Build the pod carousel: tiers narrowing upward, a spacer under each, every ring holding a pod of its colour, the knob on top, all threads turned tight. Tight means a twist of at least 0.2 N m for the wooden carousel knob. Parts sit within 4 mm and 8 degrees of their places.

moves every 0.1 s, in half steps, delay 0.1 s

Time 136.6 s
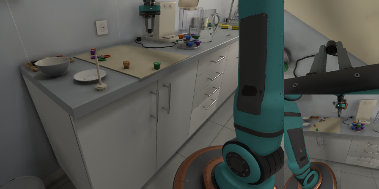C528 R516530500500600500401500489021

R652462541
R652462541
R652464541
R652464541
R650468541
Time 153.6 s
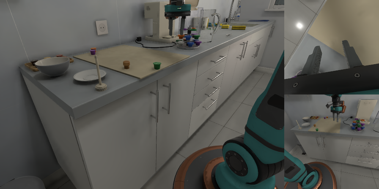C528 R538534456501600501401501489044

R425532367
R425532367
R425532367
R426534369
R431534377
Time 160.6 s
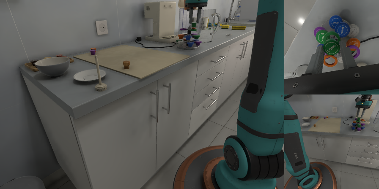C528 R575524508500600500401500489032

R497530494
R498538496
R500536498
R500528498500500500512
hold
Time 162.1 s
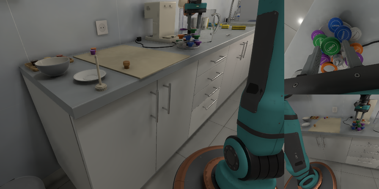C528 R574530507500600500401500489044

R382472477500506500500
R350484472500506500500
R326498469500508500500
R316508467500508502500
R314516467500510502500
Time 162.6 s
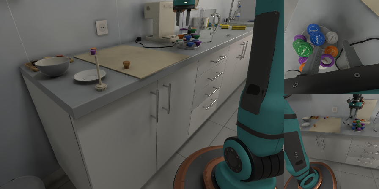C528 R551526503501600500400501493044

R312520467500510502500
R312522465500510502500
R311524466500510502500
R311524466500510502500
R311524466500510502500
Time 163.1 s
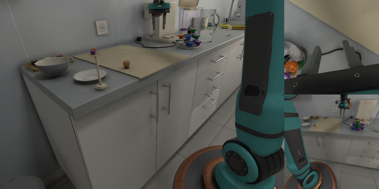C528 R516530498501600500400501499044

R310526467500510502500
R312526465500510502500
R311528466500510500500
R311528466500510500500
R310530467500510500500
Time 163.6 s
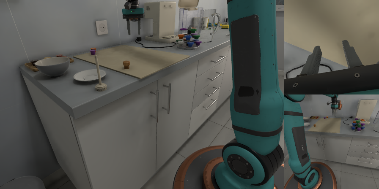C528 R481535492501600500400501505044

R312528467500510502500
R313530465500510502500
R319532467500508502500
R334534470500508502500
R356534473500506502500
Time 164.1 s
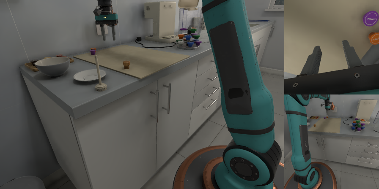C528 R446541486501600500401501511044

R393530480500506502500
R428524485
R460514491
R483506494
hold
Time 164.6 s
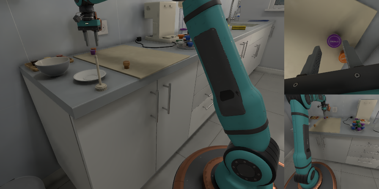C528 R428547483500600500401500514044

hold
hold
hold
hold
R502498502
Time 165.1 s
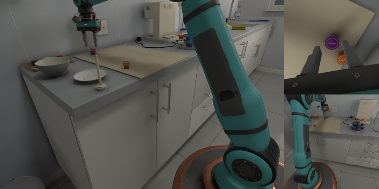C528 R428547483500600500401500514044

hold
hold
hold
hold
R502504498
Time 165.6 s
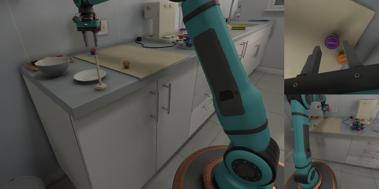C528 R428547483500600500401500514044

R500514498
R500526500
R500534500
R502530500
R502520498
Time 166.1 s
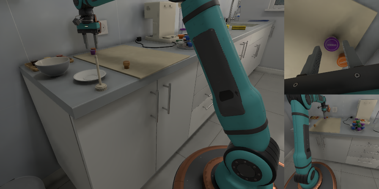C528 R428551483500600500401500514044

R502508498
hold
hold
R502498498500500500487
hold
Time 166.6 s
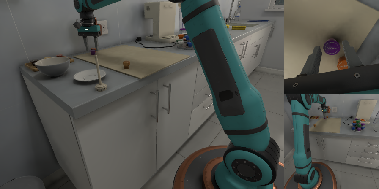C528 R428553483500600500401500514044

hold
hold
hold
R500498500500500500497
R500498500500500500496
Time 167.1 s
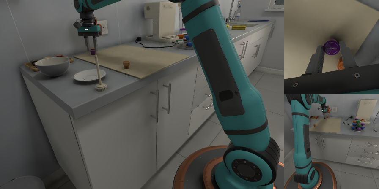C528 R428553483500600500401500514032

R500498500500500500508
hold
R502498498
hold
hold
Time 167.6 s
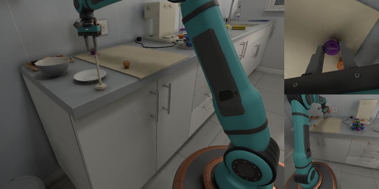C528 R428553483500600500401500514032

hold
hold
R504486499
R512474500500498500500
R539458506500494500500
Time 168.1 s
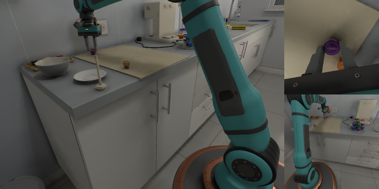C528 R428553483500600500401500514032

R569446514500488500500
R604444524500484500500
R627448531500480500500
R644452534500476500500
R649458535500476500500
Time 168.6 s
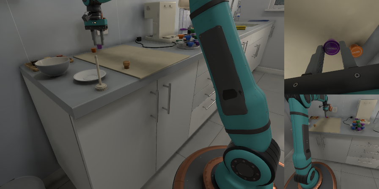C528 R443544487500600500400500506032

R654460536500474500500
R654462537502474500500
R655464538502474498500
R654466537502474498500
R653466537500474498500
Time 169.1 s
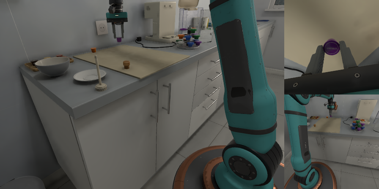C528 R471537494500600500401500489032

R652468538500474500500
R654466537500476500500
R654466537500476500500
R654468536500476498500
R654466536501474498500
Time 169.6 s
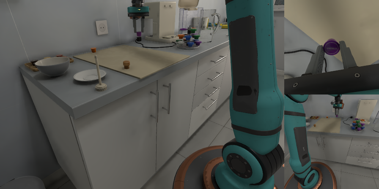C528 R500532502499600500404499473032

R654468537501474498500
R654468537501474498500
R653468536501474498500
R654468536501474498500
R654472537501474498500
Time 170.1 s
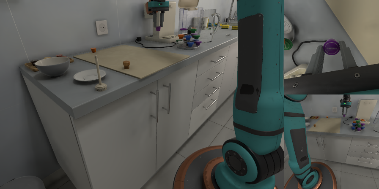C528 R529526509500600500410500457032

R653476538500476500500
R645482535500476500500
R632488531500478500500
R604496522501482498500
R574502516
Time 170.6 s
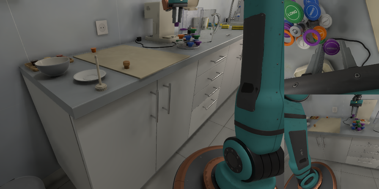C528 R556523516499600500418499443032

R541504507501494498500
hold
hold
hold
hold
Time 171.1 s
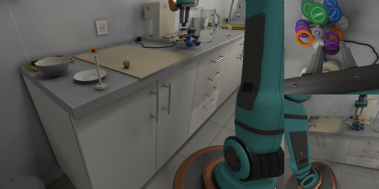C528 R563524518500600500420500440032

hold
hold
R500496497
hold
hold
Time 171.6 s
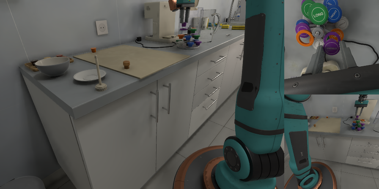C528 R563524518500600500420500440032

R499506494
R499516494
R499530494
R500538497
R500536497
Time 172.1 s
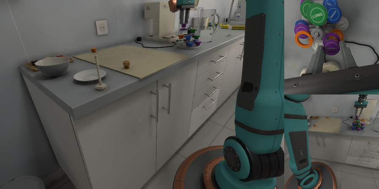C528 R563526518500600500420500440032

R500528497500500500512
R500516497
hold
hold
hold
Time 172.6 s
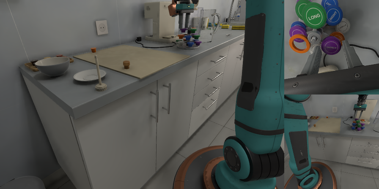C528 R563531518500600500420500440044

hold
R498486496
R491474496502502501500
R463464493502508501500
R430462488503516502500
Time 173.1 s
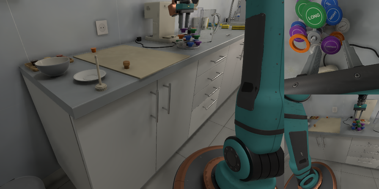C528 R562530518500600500419500441044

R393474481503526502500
R367486478505532503500
R352498475507536504500
R346506474507536504500
R342512473507536504500
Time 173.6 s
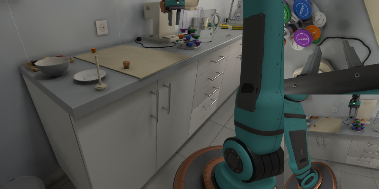C528 R541526515499600503410500456044

R343516473507536503500
R342520474507538503500
R344520474508538503500
R343520473508538502500
R344520474508536502500
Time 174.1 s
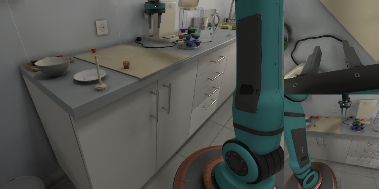C528 R512530511499600508402501479044

R344520474508536502500
R344522473508536501500
R346522473508536501500
R345522472508536502500
R344522474508536502500
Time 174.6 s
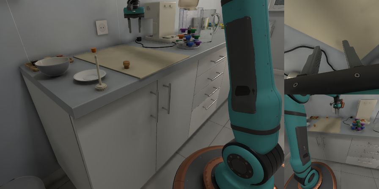C528 R483534506501599513400501502044

R345522475508536502500
R345524474508536499500
R345526475506538499500
R346526474506538499500
R348528475506536499500
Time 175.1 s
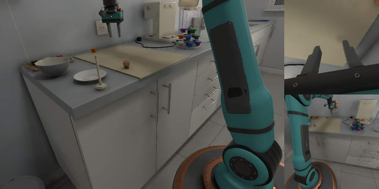C528 R454539502505598517403500526044

R357530476506534498500
R371530477506530498500
R403528483506524498500
R433524487504516500500
hold
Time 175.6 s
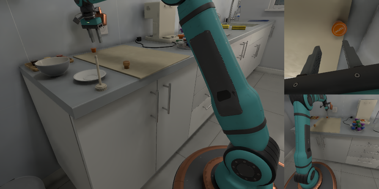C528 R429545498510598519411501545044

R484506495
hold
hold
hold
hold
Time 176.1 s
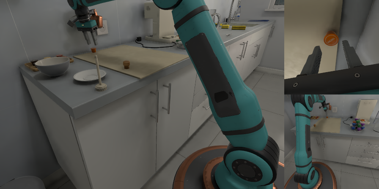C528 R426547498510598519412500547044

hold
hold
R503498501
hold
hold
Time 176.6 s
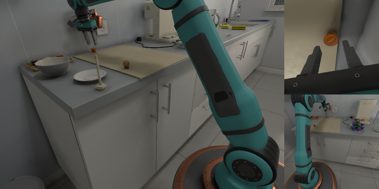C528 R426547498510598519412500547044

R503506501
R503514501
R503526501
R503532501
R502530499
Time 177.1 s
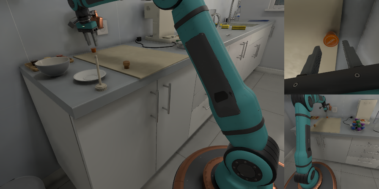C528 R426550498510598519412500547044

R502520499
hold
hold
hold
R501498497500500500487
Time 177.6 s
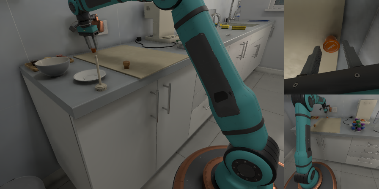C528 R426553498510598519412500547044

hold
hold
hold
R502498499
hold
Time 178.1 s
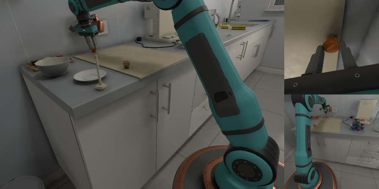C528 R426553498510598519412500547033

hold
R504488500
R512476501
R537460505
R567448510
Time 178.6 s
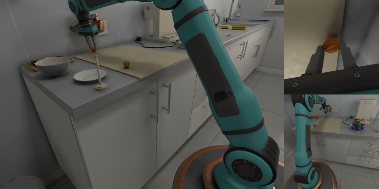C528 R427552498510598519412500547033

R607444518
R639444526
R661446529
R671448531
R675452531
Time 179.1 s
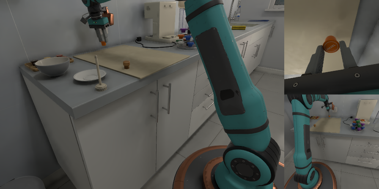C528 R448542502510598519412500547033

R677454530
R680456531
R680456531
R680458531
R679458529
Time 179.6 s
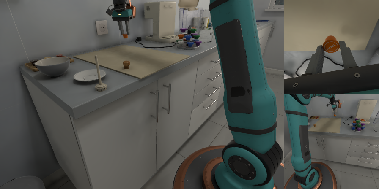C528 R481534509510598519412500547033

R679458529
R679458529
R679458529
R679460529
R680462531
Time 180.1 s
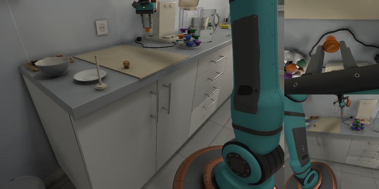C528 R515527515510598519412499547033

R680462531
R682466530
R681472528
R681478525
R678488523
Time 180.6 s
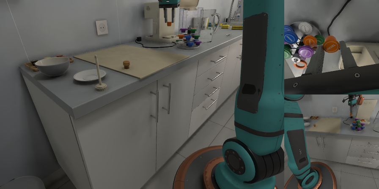C528 R548521521510598519412499547033

R662498518
R640508511
R603514506
R569516502
R538512500
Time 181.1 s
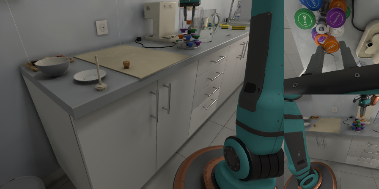C528 R576522524510598519412499547033

hold
hold
hold
hold
hold
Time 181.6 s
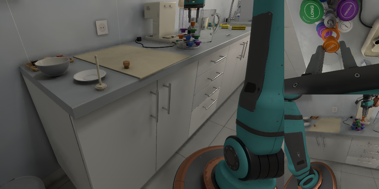C528 R579523524510598519412500547033

hold
hold
R498498496
hold
hold
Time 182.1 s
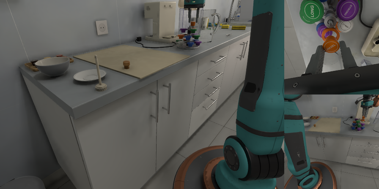C528 R579524524510598519412500547033

R500504496
R498514496
R498528496
R498538496
R501536497
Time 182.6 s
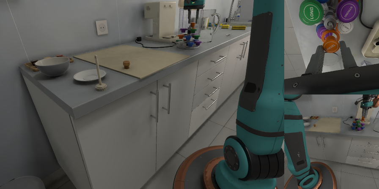C528 R579526524510598519412500547033

R501528497500500500512
hold
hold
hold
hold
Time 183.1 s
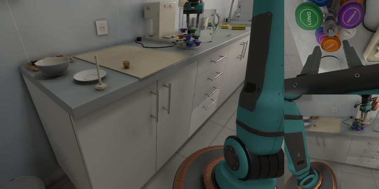C528 R579531524510598519412500547045

hold
R498486496
R494474489500498500500
R477460469500490500500
R456454444498480501495
